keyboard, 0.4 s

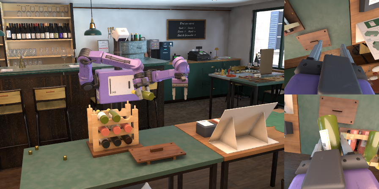R 10 385 1626, 23 93 -30, -80 1 -60, 54. L 228 384 1595, 0 100 0, 100 0 -9, 61. Base. Camera 1507, 0 22 98, 100 2 0

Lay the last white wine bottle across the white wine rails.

R> x10 L> d1 w1 B -12 1 -9.6
